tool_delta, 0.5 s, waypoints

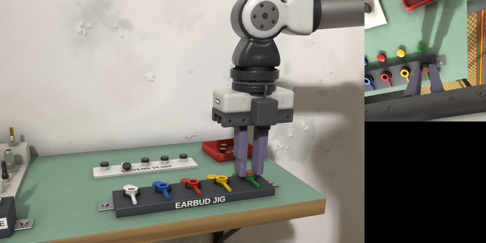R 104 204 499, 0 100 0, 96 0 28, 17. Camera 240, 0 25 97, 100 0 0

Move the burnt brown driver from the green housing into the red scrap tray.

R508502484500500500492
